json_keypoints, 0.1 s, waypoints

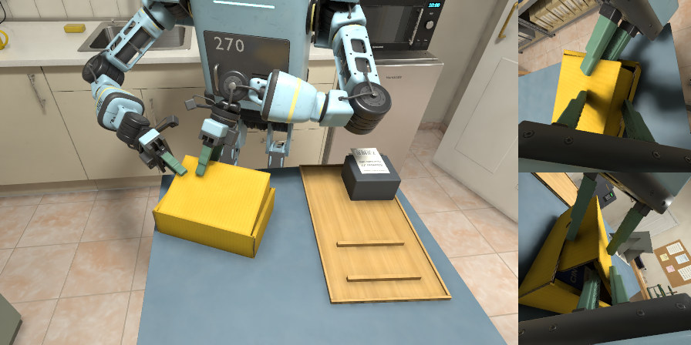R 494 -40 107, 45 87 -18, 34 2 94, 16. L 464 10 113, 45 -22 -86, -88 2 -47, 56. Base. Camera 1023 279 612, -74 -18 -64, -26 97 3
{"right": {"points": [440.6, -145.1, 128.4, 488.4, -40.4, 89.7, 500.6, -39.7, 123.7]}, "left": {"points": [410.0, 37.1, 216.5, 430.8, 11.0, 95.2, 497.6, 9.2, 130.6]}, "base": [0.0, 0.0, 0.000]}

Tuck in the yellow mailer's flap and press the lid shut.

{"right": {"points": [440.1, -174.4, 132.5, 485.5, -69.4, 90.6, 500.1, -68.4, 130.1]}, "left": {"points": [411.5, 38.1, 215.8, 432.6, 11.6, 94.8, 498.8, 10.0, 129.9]}, "base": [0.0, -0.1, -0.001]}
